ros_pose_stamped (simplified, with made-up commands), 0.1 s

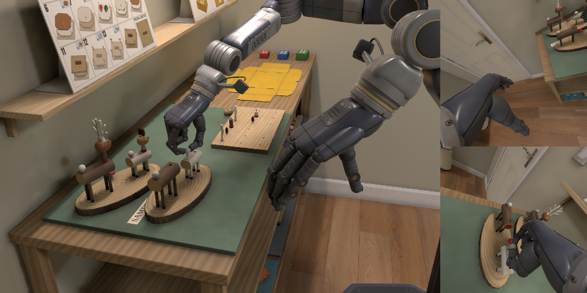R 609 16 99, 6 5 -100, 76 65 8, 3, tips 18 33 106, 19 58 108, 6 45 65, -10 41 58, -22 41 53. L 374 381 233, 0 0 -100, -99 -17 0, 96, tips 15 12 123, 21 -106 124, 4 -106 125, -13 -107 122, -28 -104 102. Base. Camera 475 897 565, 5 -89 -45, -100 -4 -3
right_pose: {position: {x: 0.6091, y: 0.0160, z: 0.0988}, orientation: {x: 0.418, y: 0.908, z: 0.034, w: 0.017}}
right_gripper: {position: 0.0034}
right_thumb: {thumb_x: 0.0178, thumb_y: 0.0332, thumb_z: 0.1063}
right_index: {index_x: 0.0185, index_y: 0.0584, index_z: 0.1080}
right_middle: {middle_x: 0.0064, middle_y: 0.0447, middle_z: 0.0652}
right_ring: {ring_x: -0.0096, ring_y: 0.0414, ring_z: 0.0582}
right_little: {little_x: -0.0215, little_y: 0.0410, little_z: 0.0527}
left_pose: {position: {x: 0.3739, y: 0.3805, z: 0.2334}, orientation: {x: 0.764, y: -0.645, z: 0.001, w: 0.002}}
left_gripper: {position: 0.0960}
left_thumb: {thumb_x: 0.0151, thumb_y: 0.0120, thumb_z: 0.1231}
left_index: {index_x: 0.0211, index_y: -0.1057, index_z: 0.1242}
left_middle: {middle_x: 0.0040, middle_y: -0.1062, middle_z: 0.1253}
left_ring: {ring_x: -0.0125, ring_y: -0.1069, ring_z: 0.1216}
left_little: {little_x: -0.0281, little_y: -0.1044, little_z: 0.1022}
base: {forward: 0.0000, left: 0.0000, turn_left: 0.000}

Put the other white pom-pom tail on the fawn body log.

right_pose: {position: {x: 0.6095, y: 0.0162, z: 0.0943}, orientation: {x: 0.418, y: 0.907, z: 0.035, w: 0.017}}
right_gripper: {position: 0.0000}
right_thumb: {thumb_x: 0.0175, thumb_y: 0.0358, thumb_z: 0.1051}
right_index: {index_x: 0.0184, index_y: 0.0549, index_z: 0.1065}
right_middle: {middle_x: 0.0064, middle_y: 0.0448, middle_z: 0.0651}
right_ring: {ring_x: -0.0096, ring_y: 0.0415, ring_z: 0.0582}
right_little: {little_x: -0.0208, little_y: 0.0402, little_z: 0.0532}
left_pose: {position: {x: 0.3739, y: 0.3804, z: 0.2335}, orientation: {x: 0.764, y: -0.645, z: 0.000, w: 0.002}}
base: {forward: -0.0001, left: 0.0002, turn_left: 0.000}
